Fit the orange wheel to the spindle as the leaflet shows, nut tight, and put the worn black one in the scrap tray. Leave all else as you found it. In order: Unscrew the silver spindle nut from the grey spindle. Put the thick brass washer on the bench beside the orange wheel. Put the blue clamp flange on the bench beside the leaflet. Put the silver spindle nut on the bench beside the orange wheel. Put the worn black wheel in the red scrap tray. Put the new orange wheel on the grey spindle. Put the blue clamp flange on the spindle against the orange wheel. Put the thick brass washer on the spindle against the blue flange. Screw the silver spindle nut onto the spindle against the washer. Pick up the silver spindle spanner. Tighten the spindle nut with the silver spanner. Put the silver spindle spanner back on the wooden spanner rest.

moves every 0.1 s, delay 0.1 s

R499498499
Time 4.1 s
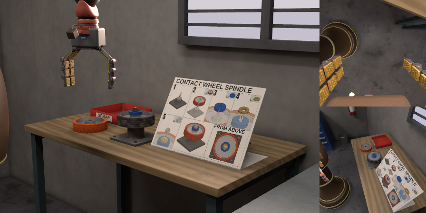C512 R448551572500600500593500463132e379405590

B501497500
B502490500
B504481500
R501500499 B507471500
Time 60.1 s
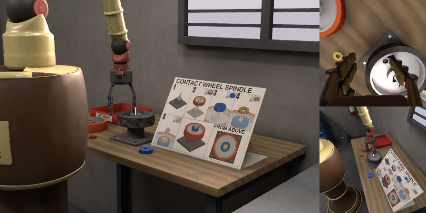C512 R461597700501600500600499503078e438433662

hold
R500498499
R501498499
hold
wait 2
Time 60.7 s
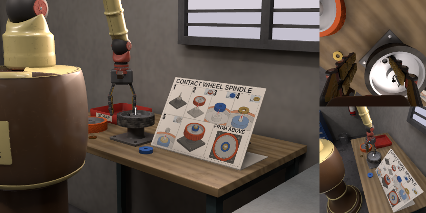C512 R461597700500600500600500503078e438433662

R500491499
R501484499
R502476499
R500474498
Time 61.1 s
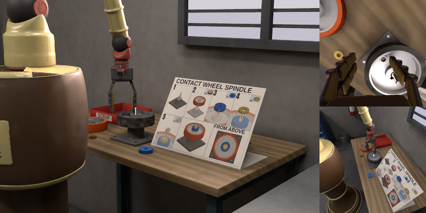C512 R462593700500600500600500503078e437430661

R500476500
R499484499
R500491499
hold
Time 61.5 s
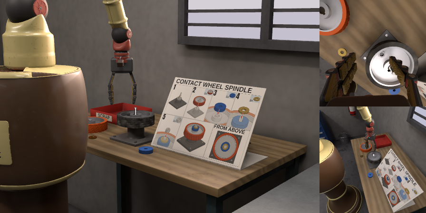C512 R461585700500600500600500503078e435424657

R500498500
hold
R500498499500502500470
R501498500500508500500
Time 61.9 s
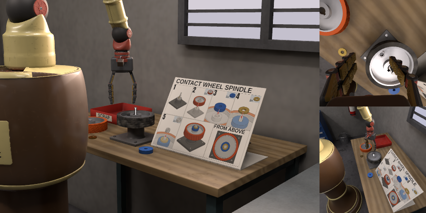C512 R462585700500600500600500503078e435424657

R503499501500516500500
R504499501500526500500
R505499502500533500500
R506499502500536500500
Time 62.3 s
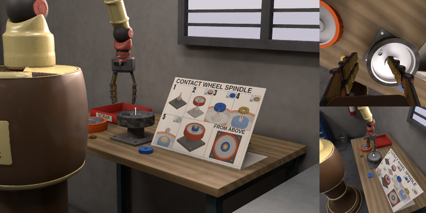C512 R463585701500600500597500474066e436424657

R506499502500536500500
R506498502500534500500
R505499502500531500500
R503506501500523500500
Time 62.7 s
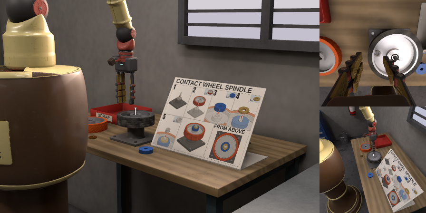C512 R466585702500600500571500430048e437425657

R502514500500514500500
R501516499500506500500
R500512499501502499500
R499506498
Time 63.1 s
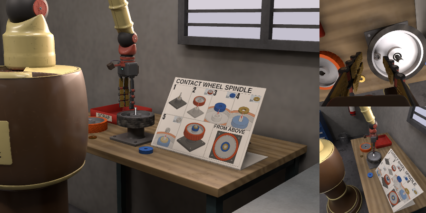C512 R467590703499600500557500418048e439429660

hold
hold
R499500499
R500503500
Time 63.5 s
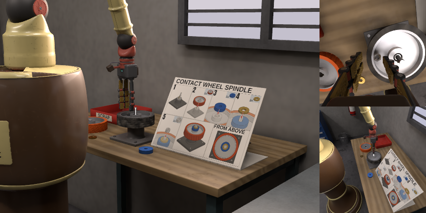C512 R466592702500600500556500417048e439430660

R500505500
R500506500
R499506499
R499505499
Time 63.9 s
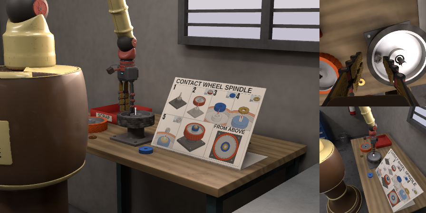C512 R467595703500600500556500417048e440432662

R499504499
R500503499
R499501500
hold
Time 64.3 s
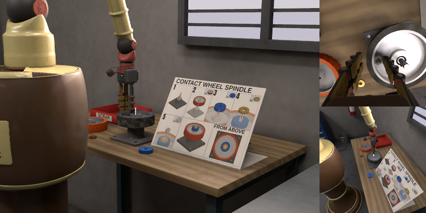C512 R467597703500600500556500417048e441434663

R499499500
R499499500500499500500
hold
hold
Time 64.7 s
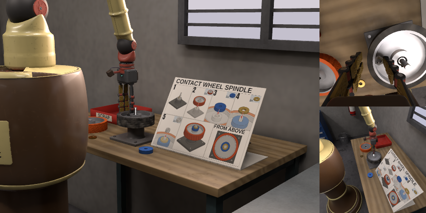C512 R466597703500600500557500418048e441434663

R499498500
R499498500500499500500
hold
R498498500
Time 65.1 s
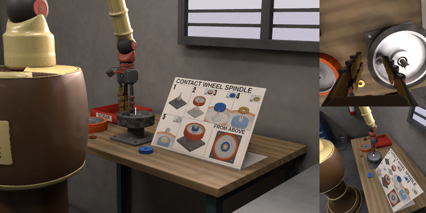C512 R466597703500600500558500418049e440434663

hold
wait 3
R499497500
R499495499
R499494499
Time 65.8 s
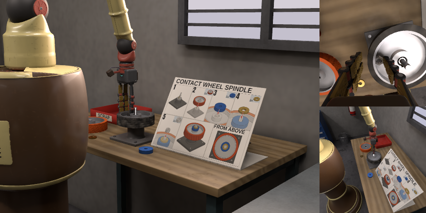C512 R466597703500600500558500419049e440434663

R499493499
R499493500
R499494500
R499496500
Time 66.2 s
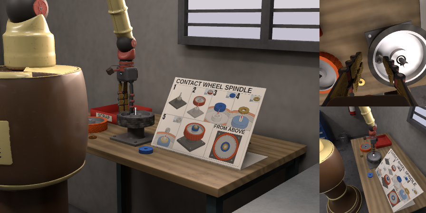C512 R466595703500600500558500419049e440433662

R499496501
R498497502
R497497503
R497498503
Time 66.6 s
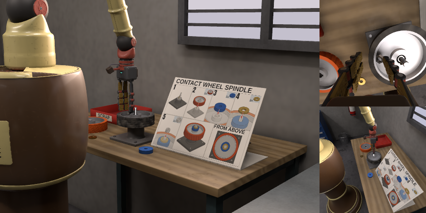C512 R466594704500600500558500418049e439432662

R497498503
R497499503
R496499503
R496499503
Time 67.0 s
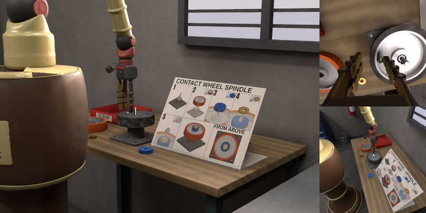C512 R465593704501600499558499419050e439432663

R497499503
R498499501
R498499501
hold
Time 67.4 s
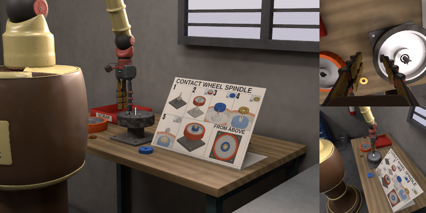C512 R464593706500600500558499419048e438432663

hold
hold
R500496499
R500494498500500500477
R503494494
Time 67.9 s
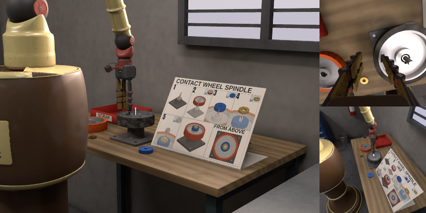C512 R464592706500600500558500419048e438431663

R506496489
R508497487
R508498489
R505499493
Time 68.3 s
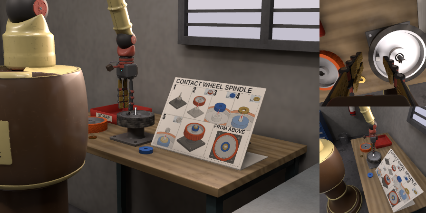C512 R466591703500600500558500419046e439430660

R501499497
hold
hold
hold
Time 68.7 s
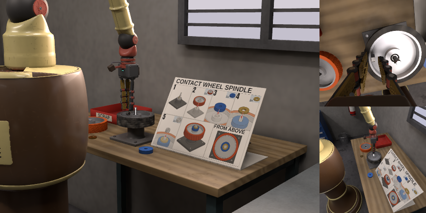C512 R468591701500600500558500419025e440430660

hold
R500500498501498500500
R501502498501496500500
R501503498500496500500
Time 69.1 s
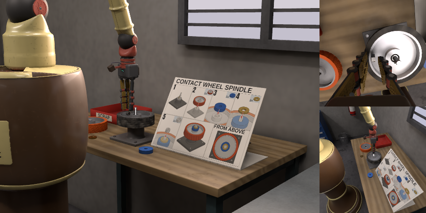C512 R468592701500600501560500420025e440430660

R500503499
R499503499
R499503499
hold
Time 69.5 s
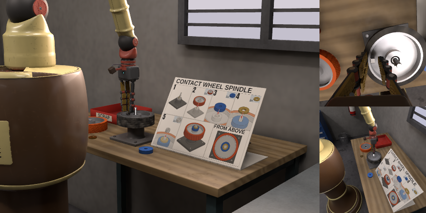C512 R468594701500600500562500421025e441431660

hold
R500500499500500500482
hold
hold
hold
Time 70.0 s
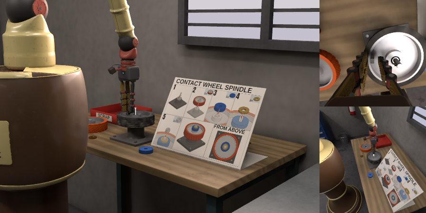C512 R468594701500600500562500421025e441432661

hold
hold
hold
hold
